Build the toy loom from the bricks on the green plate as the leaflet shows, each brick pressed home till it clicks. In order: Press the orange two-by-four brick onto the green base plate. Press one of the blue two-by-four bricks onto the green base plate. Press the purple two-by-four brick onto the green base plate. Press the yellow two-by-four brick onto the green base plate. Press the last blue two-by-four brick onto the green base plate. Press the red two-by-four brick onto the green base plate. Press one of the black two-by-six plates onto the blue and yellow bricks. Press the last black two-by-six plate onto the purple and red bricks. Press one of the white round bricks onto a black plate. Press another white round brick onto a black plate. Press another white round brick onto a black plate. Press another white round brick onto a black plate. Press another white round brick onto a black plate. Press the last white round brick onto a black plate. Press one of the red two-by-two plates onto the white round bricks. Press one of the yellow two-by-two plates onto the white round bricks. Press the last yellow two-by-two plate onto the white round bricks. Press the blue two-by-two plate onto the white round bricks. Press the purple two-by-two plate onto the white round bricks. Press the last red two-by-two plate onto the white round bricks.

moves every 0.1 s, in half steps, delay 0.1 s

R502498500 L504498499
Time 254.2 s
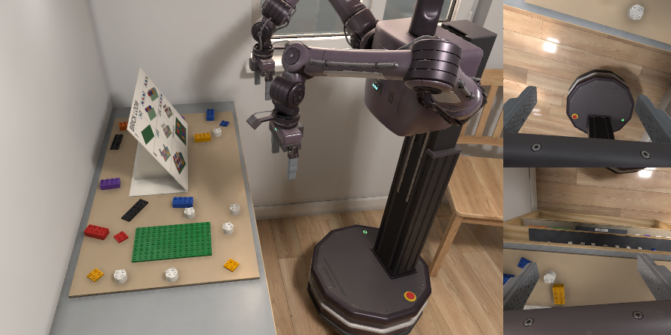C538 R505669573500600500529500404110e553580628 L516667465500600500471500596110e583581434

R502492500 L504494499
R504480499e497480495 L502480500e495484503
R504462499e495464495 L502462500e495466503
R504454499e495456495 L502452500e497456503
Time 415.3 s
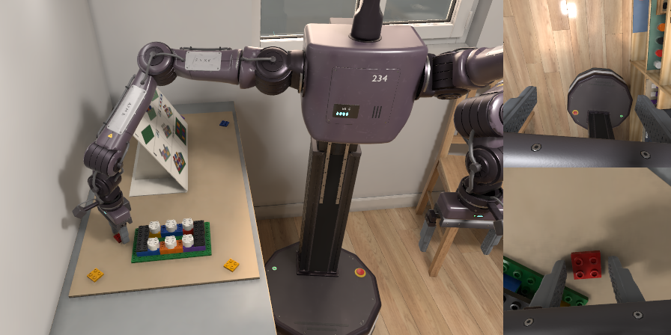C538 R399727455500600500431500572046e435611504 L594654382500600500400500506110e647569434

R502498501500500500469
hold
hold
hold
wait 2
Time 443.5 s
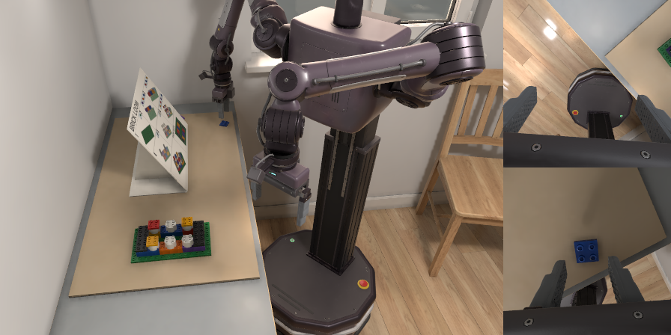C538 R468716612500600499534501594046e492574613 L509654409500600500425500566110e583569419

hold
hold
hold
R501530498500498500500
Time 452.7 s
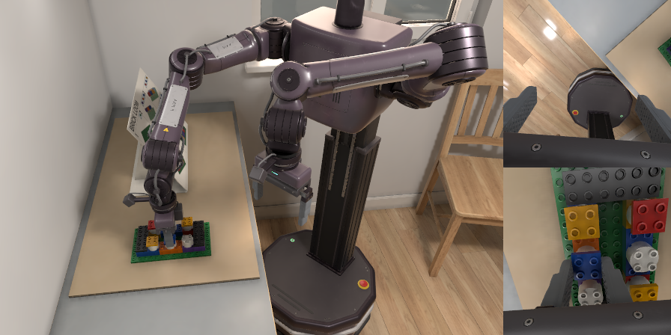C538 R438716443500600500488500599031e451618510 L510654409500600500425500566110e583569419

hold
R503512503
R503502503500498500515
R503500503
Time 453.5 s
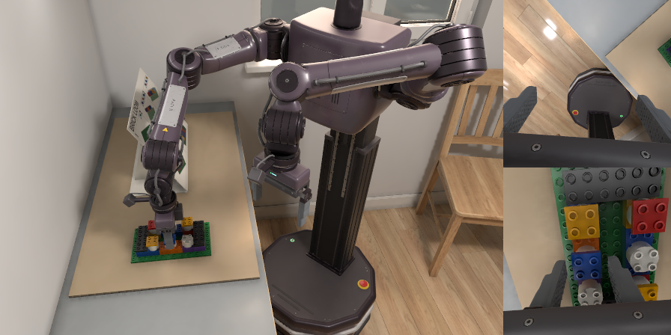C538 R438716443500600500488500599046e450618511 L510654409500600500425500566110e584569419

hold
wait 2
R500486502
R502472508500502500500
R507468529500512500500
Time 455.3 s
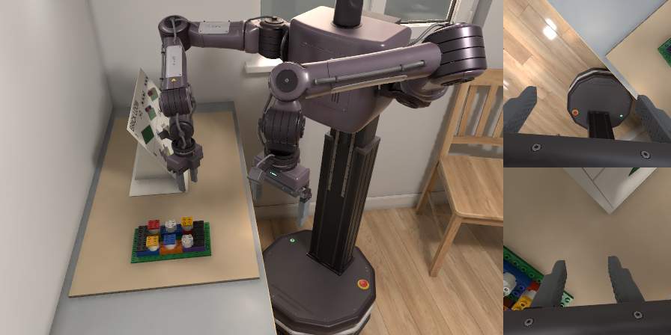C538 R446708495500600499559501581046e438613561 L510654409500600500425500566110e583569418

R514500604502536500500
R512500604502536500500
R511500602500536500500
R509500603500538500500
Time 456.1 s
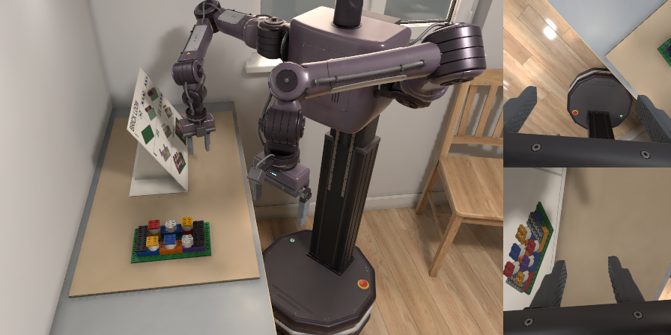C538 R451708540500600499593501536046e461614606 L510654409500600500425500566110e583569419

R498500599500536500500e586480560
R496500599500536500500e583466546
R493498600500538500500e580474537
R490498597500536500500e574486528
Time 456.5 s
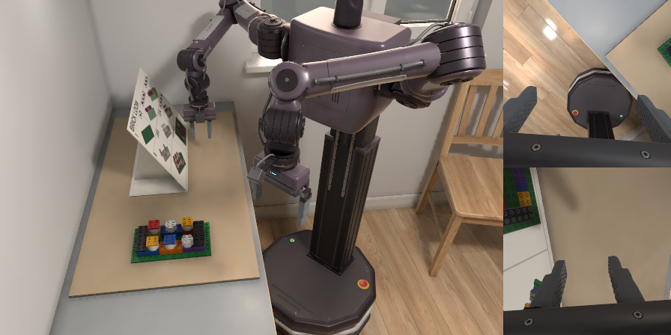C538 R450708562500600500600500509046e482611620 L510654409500600500425500566110e583569419

R487500595500536500500e567490521
R485500594500536500500e555492514
R482502590500536500500e541494509
R477502585502536500500e526496506
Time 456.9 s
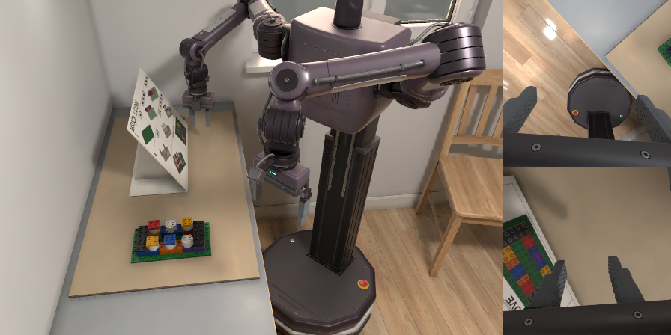C538 R447709583500600499598500481046e498608625 L510654409500600500425500566110e583569419

R472504582502536501500e515500503
R467506580500536500500e504506501
R460506577500538500500e489510498
R453510571500538502500e479512497
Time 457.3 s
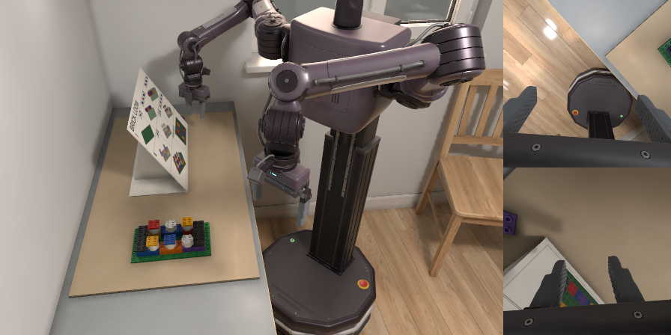C538 R440710601500600499589500455046e502608626 L510654409500600500425500566110e583569419

R449514565500536502500e468516493
R446518558500534500500
R446522550500530500500
R455524537502524501500
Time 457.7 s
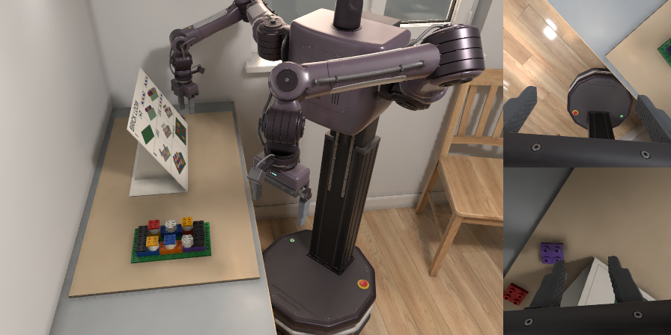C538 R428714615500600499574499432046e496611625 L510654409500600500425500566110e583570419

R471522523502516501500
R486512511
R499502502500502500500
hold
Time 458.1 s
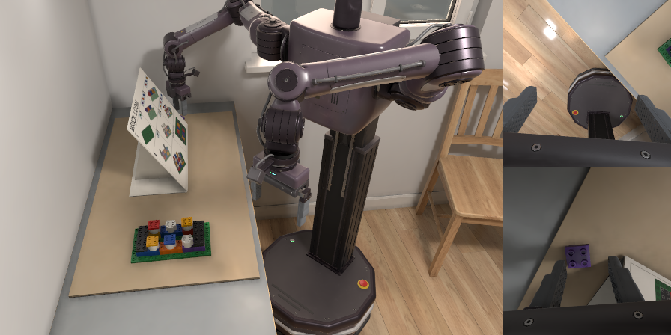C538 R422718620500600500567500426046e488613623 L510654409500600500425500566110e583570419

hold
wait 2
R502498500
R503498497
hold
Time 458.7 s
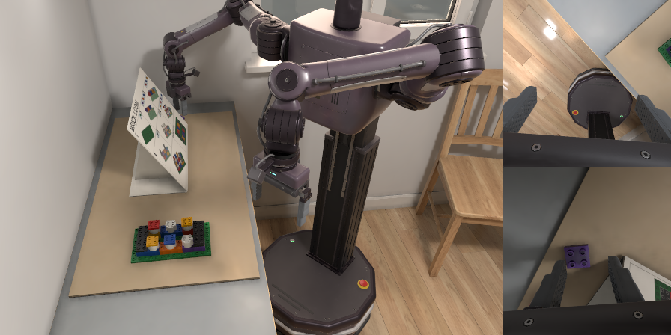C538 R423718620500600500567500425046e488613623 L510654409500600500425500566110e583570419

hold
hold
R512478509e509482502 Le495492495
R525456521
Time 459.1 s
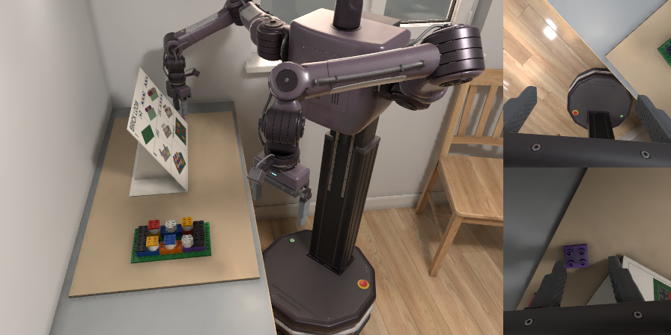C538 R423718620500600500567500425046e488613623 L510654409500600500425500566110e583570419

R538440532
R544430539
R544426539e549452507
R539432536e537440500
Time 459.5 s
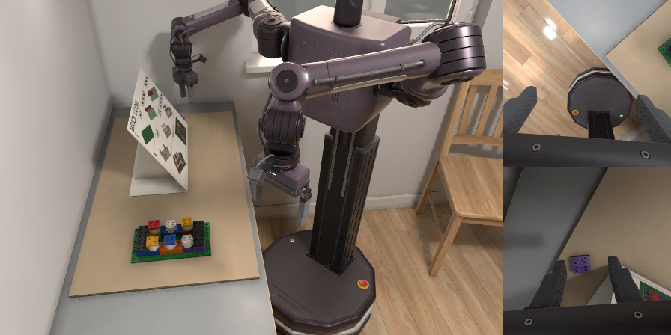C538 R431704627500600500566500425046e498607625 L510654409500600500425500566110e583569418

R531448526e523442495
R521464518e515462494
R512482509 L502500500
hold
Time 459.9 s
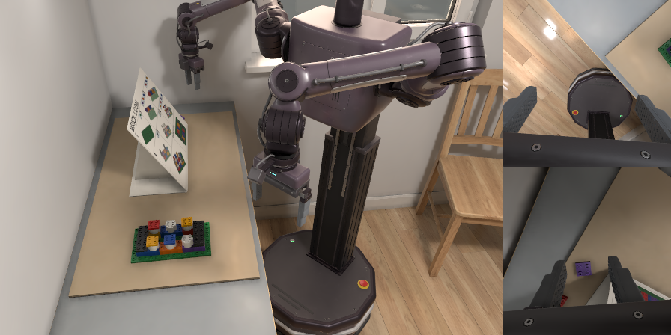C538 R436694632500600500567500425046e504595625 L510654409500600500425500566110e583569418

hold
R502498501
R500500500
R489516490497500505500
R475536481492500510500
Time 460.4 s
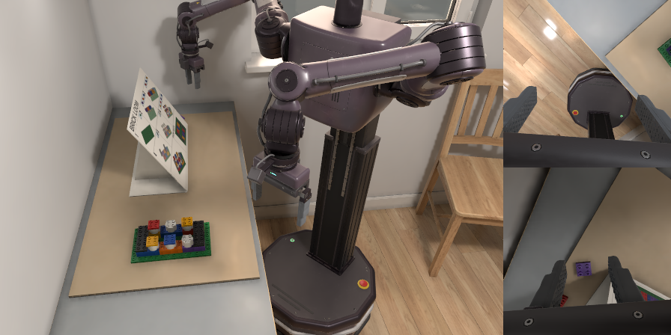C538 R436694632500600500567500425046e504595625 L510654409500600500425500566110e583569418

R459556473489500513500
R447568467485498516500
R447568465485498516500
R453560468487500515500
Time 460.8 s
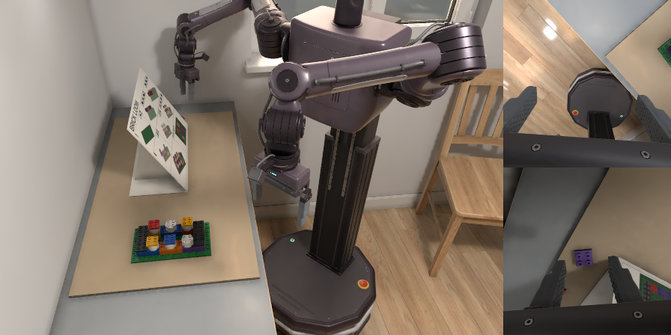C538 R428706626491599492567500426046e500603626 L510654409500600500425500566110e583569418

R465546475491500512500
R478530485494500508500
R490514492497500505500
R499502496499500502500
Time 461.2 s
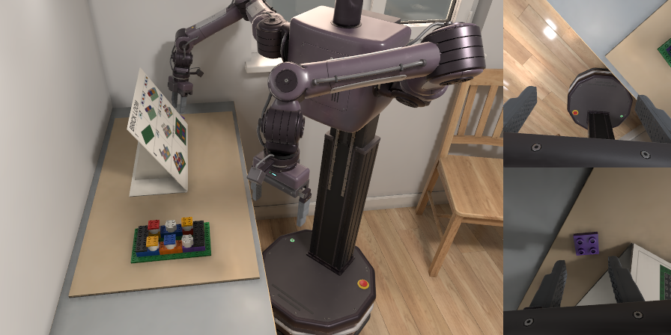C538 R419717621483597484567500426046e495610625 L510654409500600500425500566110e583569418

hold
hold
R502498501
hold
R502510500
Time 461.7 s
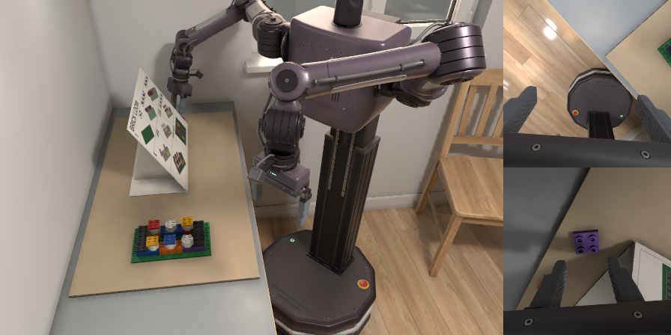C538 R418717621482597484567500426046e495611625 L510654409500600500425500566110e583569418

R504530499
R504540501
R502534500
R502520500500500500460
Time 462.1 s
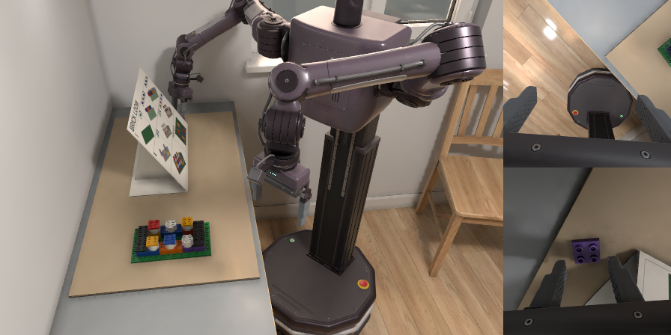C538 R419723621482597484567500426046e493613625 L510654409500600500425500566110e583569418

R504510499500500500460e497510497
R504502499500500500460e498512500
Re500504498
R502498501500500500467
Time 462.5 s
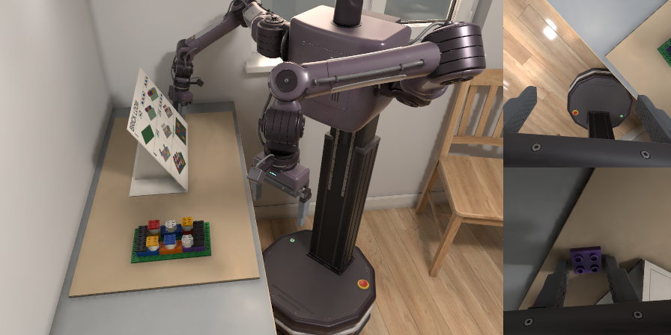C538 R419726621482597483567500426033e493615624 L510654409500600500425500566110e583569418

hold
hold
hold
hold
R502468500
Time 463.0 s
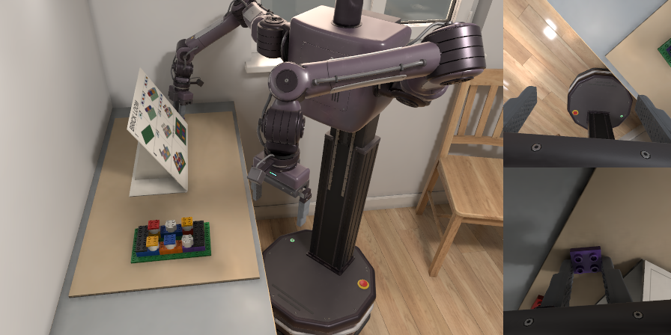C538 R418726621482597483567500426031e492615624 L510654409500600500425500566110e583569418

R508440498500498502500
R539446489500488502500
R568466476500476500500
R580484463500468500500
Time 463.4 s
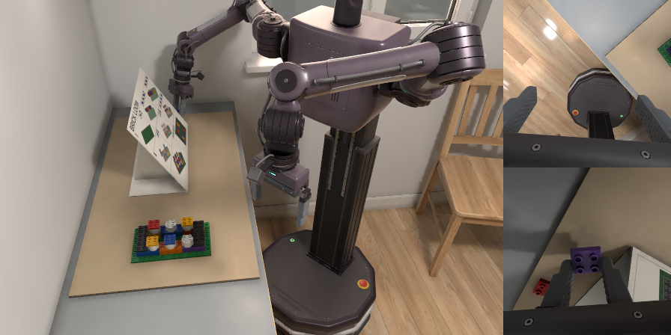C538 R422718620482597483570500429031e498610626 L509654409500600500425500566110e583569418

R581496450500464500500e540482503
R575506442500464500500e522474499
R567508433500464500500e496454493
R558510425500464498500e477454491
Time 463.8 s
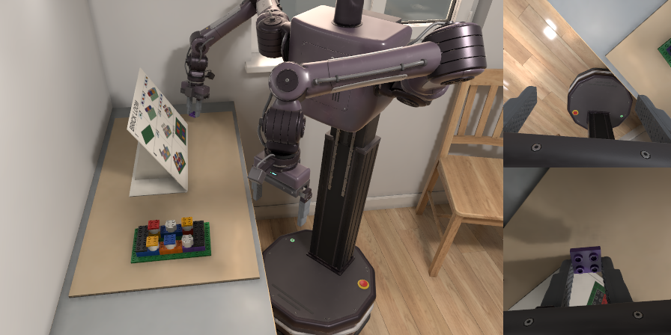C538 R438717609487597480586501449031e507604627 L510654409500600500425500566110e583569418

R552510416498464499500
R548512413498464500500
R542510408500464500500
R537510405500464500500
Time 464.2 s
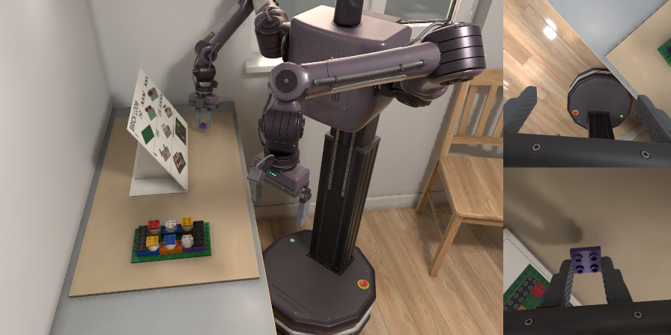C538 R449719591494597477597500474031e503597625 L510654409500600500425500566110e583569418

R533510402500462500500e451518493
R528508401500464500500e444522490
R525506398500464500500e432528483
R524504398500464500500
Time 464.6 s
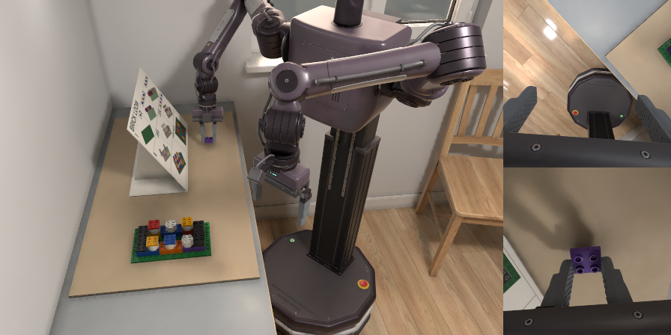C538 R456722569501597476600500502031e493600623 L510654409500600500425500566110e583569418

R521502397498464500500
R519500397498464500500
R517498395500464500500
R515494396500464500500
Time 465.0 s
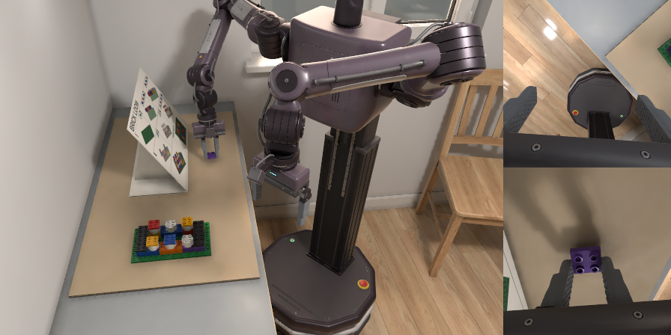C538 R460723546507597477595500530031e475607617 L510654409500600500425500566110e583569418

R513492396500464500500
R511488399500464500500
R507484398500464502500
R506480400500464502500
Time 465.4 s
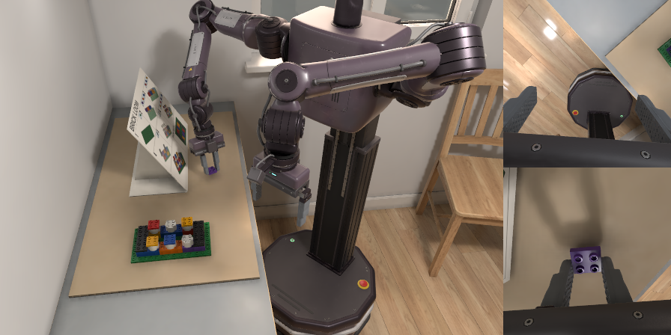C538 R461721523513597480583500555031e456614601 L510654409500600500425500566110e583569418

R502478401500464500500e443514396
R498476404500464500500e452506392
R493472407500464502500e462502392
R490472412500464502500e473498400
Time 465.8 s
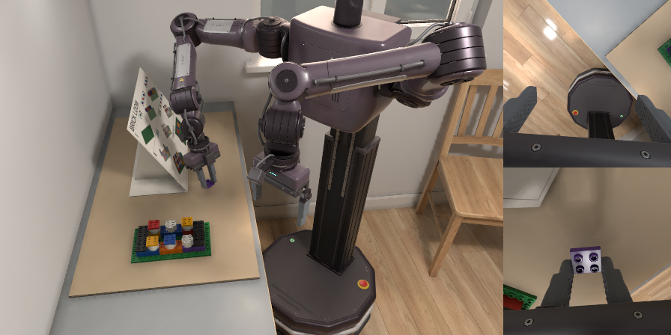C538 R461717501518597484565500576031e443618579 L510654409500600500425500566110e583569418

R487474417500464500500e481496400
R482476422500464500500e488486404
R476476425498464500500e492480405
R472480431498464500500e500482412
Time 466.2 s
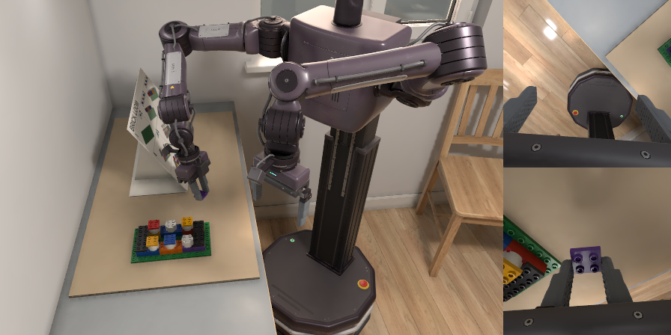C538 R457712483522597490541500591031e438616558 L510654409500600500425500566110e583569418

R467484436500464500500
R462490443500464502500
R459496448500464500500
R457502455500466500500
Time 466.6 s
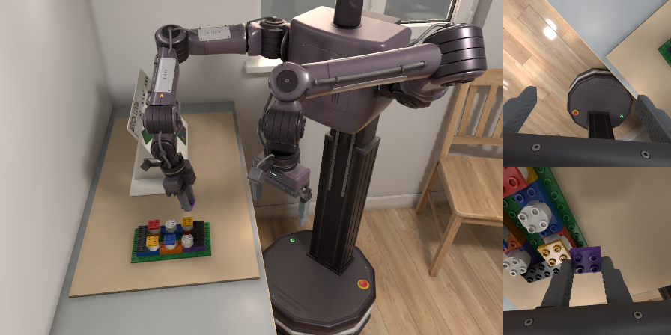C538 R449708468524597497515500599031e439613540 L510654409500600500425500566110e583569418

R458508462498470500500
R465514473499476502500
R476516483500482502500
R488508493
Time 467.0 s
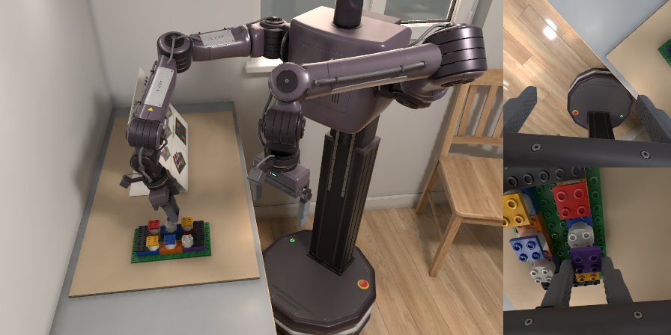C538 R440710459524597502492500600031e443613525 L510654409500600500425500566110e583569418

R498500500498498500500
R503498503
hold
hold
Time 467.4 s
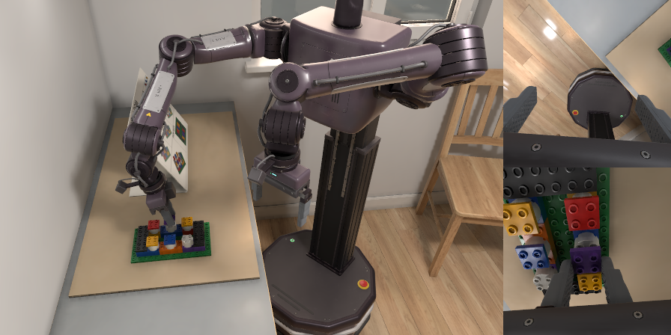C538 R438712458524597503488500599031e444613522 L510654409500600500425500566110e584569418

R502500501
hold
R503500503
hold
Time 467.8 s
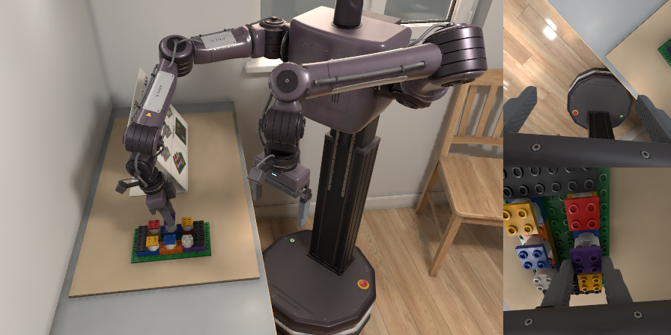C538 R438712458524597503488500599031e444613522 L510654409500600500425500566110e583569418

hold
hold
R503504503
R503510503
